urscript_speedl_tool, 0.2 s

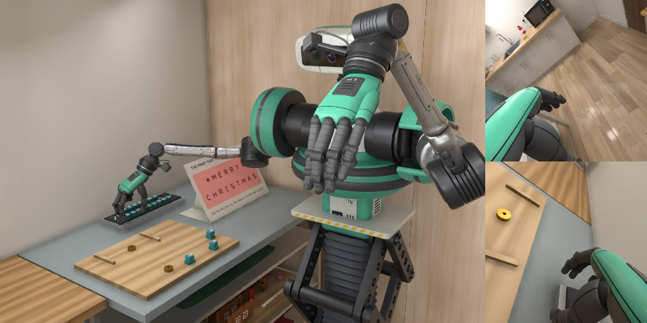R -389 659 1611, -5 100 6, -81 -1 -58, 55, tips 15 14 124, 24 84 125, 6 84 125, -10 40 66, -21 39 60. L 121 233 701, 0 100 0, 61 0 79, 96, tips 15 12 123, 21 -106 124, 4 -106 125, -13 -107 122, -28 -104 102. Base. Camera 728, -1 29 96, 100 3 0

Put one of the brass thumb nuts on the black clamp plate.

speedl(in_tool([0.203, 0.094, -0.011, 0.04, 0.09, 0.38]), a=5) # right
rq_move(144) # right
set_thumb([0.000, -0.011, 0.000]) # right
set_index([0.000, -0.020, 0.000]) # right
set_middle([0.000, -0.037, 0.000]) # right
set_ring([0.000, 0.000, 0.000]) # right
set_little([0.000, 0.000, 0.000]) # right
speedl(in_tool([0.000, 0.000, 0.000, 0.00, 0.00, 0.00]), a=5) # left
rq_move(0) # left
set_thumb([0.000, 0.000, 0.000]) # left
set_index([0.000, 0.000, 0.000]) # left
set_middle([0.000, 0.000, 0.000]) # left
set_ring([0.000, 0.000, 0.000]) # left
set_little([0.000, 0.000, 0.000]) # left
set_base([0.000, 0.000, 0.00])
